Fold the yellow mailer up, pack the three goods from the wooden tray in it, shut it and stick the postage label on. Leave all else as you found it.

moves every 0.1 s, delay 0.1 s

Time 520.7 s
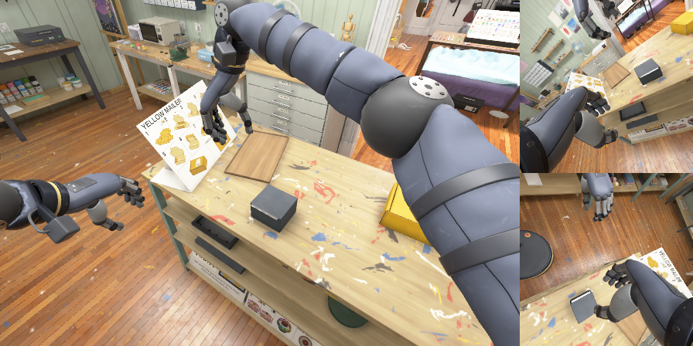C542 R486577366540592499408540502050t515514625i521579625m504579626r487580622l472582609e547539313 L433603330508598519462521410040t515481624i521426625m504425625r488425622l473423609e365555243 E499542

R500500500 B523502584
B523502584
B523502583
B522502582
B521502579
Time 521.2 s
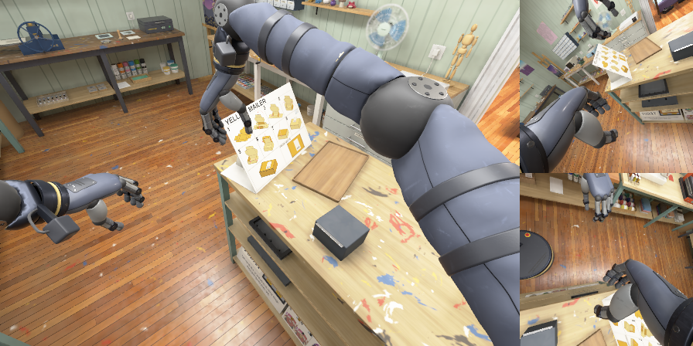C542 R486577366540591498409540502050t515514625i521579625m504579626r487580622l472582609e547539313 L432603330508598519462521410040t515481624i521426625m504425625r488425622l473423609e365555243 E499542

B521502576
B520502572
B519502568
B518502564
B516501558
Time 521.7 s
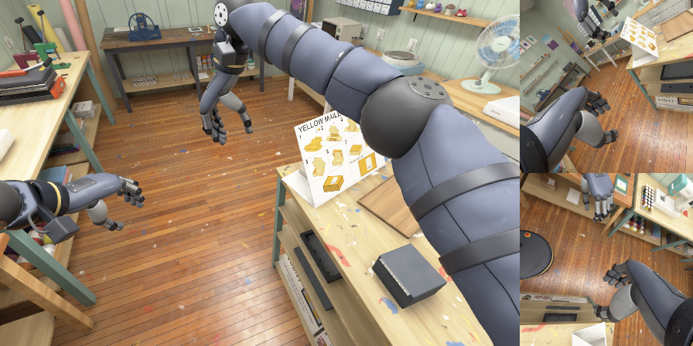C542 R486577366540591499409540502050t515514625i521579625m504579626r487580622l472582609e546539314 L432603330508598519462521410040t515481624i521426625m504425625r488425622l473423609e365555242 E499542

B514501552
R502499499 L502499499 B513501547
B511501542
B509501534
R501500500 B507501527
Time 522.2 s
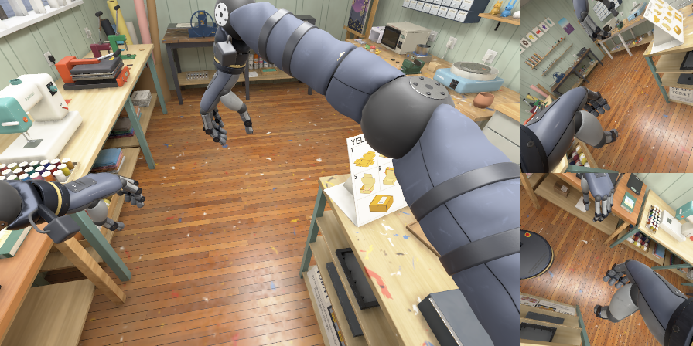C542 R487577366540591499409540502050t515514625i521579625m504579626r487580622l472582609e545539315 L433603330508598519462521410040t515481624i521426625m504425625r488425622l473423609e364555242 E499542

L501500500 B505501519
R502500500 B503501512
L502499500
B505501502
B512501500
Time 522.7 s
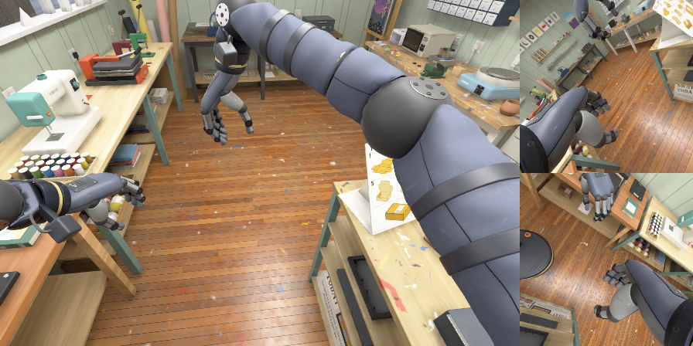C542 R487577366540591499409540502050t515514625i521579625m504579626r487580622l472582609e544539316 L433603330508598519462521410040t515481624i521426625m504425625r488425622l473423609e364554241 E499542

R500500501 B520501499
R500502504 B528501496
B536500494
B543500492
B550500493
